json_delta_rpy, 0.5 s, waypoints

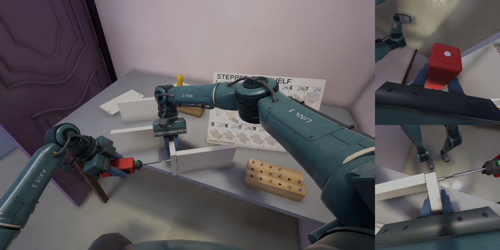R 503 -132 81, -45 9 -89, 21 98 0, 18. L 503 42 79, -7 -51 -86, 98 -21 5, 42. Base. Head -22 42. Camera 107 -31 580, 69 -28 -67, -37 -93 0

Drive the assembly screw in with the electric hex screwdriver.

{"right": {"position": {"x": 1.0, "y": 5.5, "z": -0.1}, "rotation": {"roll": 0.5, "pitch": -0.2, "yaw": -1.2}, "grip": 0.00}, "left": {"position": {"x": -0.1, "y": -7.5, "z": 0.0}, "rotation": {"roll": -0.5, "pitch": -1.2, "yaw": 0.2}, "grip": 0.29}}
